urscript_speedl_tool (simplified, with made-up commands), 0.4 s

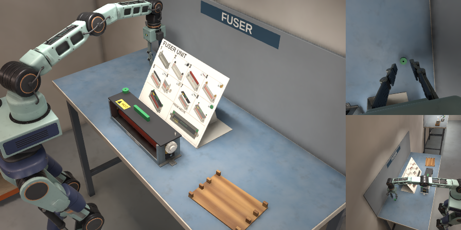R -103 945 1688, 0 100 0, 76 0 65, 45. Base. Camera 1013, -1 61 79, 100 2 0

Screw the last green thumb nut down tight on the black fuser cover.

speedl(in_tool([0.002, 0.001, 0.066, 0.00, 0.00, -0.11]), a=5)
rq_move(172)
set_base([0.000, 0.000, 0.000])
